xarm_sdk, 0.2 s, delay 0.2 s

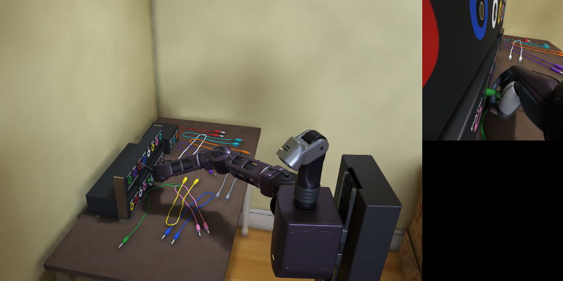R 588 -572 34, 54 -18 -82, -32 -95 0, 1, tips 9 29 90, 15 48 93, 5 38 52, -9 37 47, -19 35 42. Base. Camera 280 886 1054, 3 -88 -48, -100 -4 1
arm.set_servo_cartesian([587.9, -572.0, 34.4, 179.8, -34.9, -18.3])
arm.set_gripper_position(12)
arm.move_thumb(8.6, 29.3, 89.5)
arm.move_index(15.2, 48.5, 92.9)
arm.move_middle(5.4, 37.6, 52.4)
arm.move_ring(-8.7, 36.6, 47.0)
arm.move_little(-18.8, 34.7, 42.3)
base.move(0.0, 0.0, 0.0)

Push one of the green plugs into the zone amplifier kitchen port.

arm.set_servo_cartesian([585.6, -571.7, 34.3, 179.9, -34.9, -18.0])
arm.set_gripper_position(147)
arm.move_thumb(14.5, 20.0, 92.1)
arm.move_index(14.5, 59.0, 91.4)
arm.move_middle(5.4, 36.8, 60.1)
arm.move_ring(-8.6, 33.5, 54.9)
arm.move_little(-18.0, 33.0, 47.9)
base.move(0.1, 0.0, 0.1)
